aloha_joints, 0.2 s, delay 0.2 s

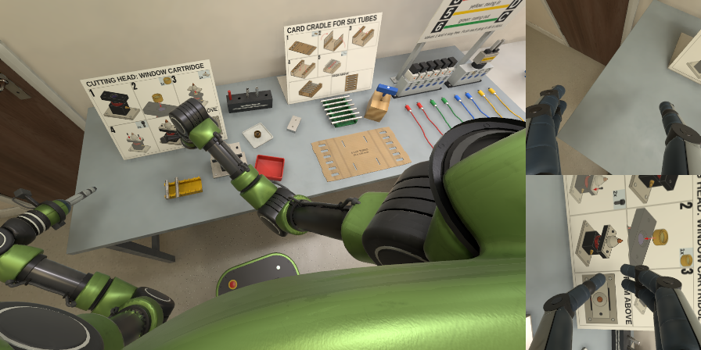R joints -30 24 96 2 -102 22, 656 86 144, 80 23 -55, 57 -2 82, 21, tips 0 -20 145, 12 18 146, -12 18 146. L joints 47 3 120 55 -101 72, 493 471 122, 60 21 -77, 35 -94 2, 126, tips 0 75 145, 12 -74 147, -12 -74 147. Torso joints 619. Base. Camera 93 -18 755, 43 -15 -89, -32 -95 0
[0.816, 0.059, 2.090, 0.953, -1.761, 1.249, 1.00, 0.000, 0.075, 0.145, 0.012, -0.074, 0.147, -0.012, -0.074, 0.147, -0.528, 0.425, 1.679, 0.038, -1.787, 0.385, 0.16, 0.000, -0.020, 0.145, 0.012, 0.018, 0.146, -0.012, 0.018, 0.146, 0.619, 0.000, 0.000, 0.000]

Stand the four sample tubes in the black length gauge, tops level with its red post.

[0.816, 0.059, 2.090, 0.953, -1.760, 1.249, 1.00, 0.000, 0.075, 0.145, 0.012, -0.074, 0.147, -0.012, -0.074, 0.147, -0.632, 0.311, 1.755, 0.265, -1.534, 1.030, 0.17, 0.000, -0.020, 0.145, 0.012, 0.018, 0.146, -0.012, 0.018, 0.146, 0.619, 0.000, 0.000, 0.000]
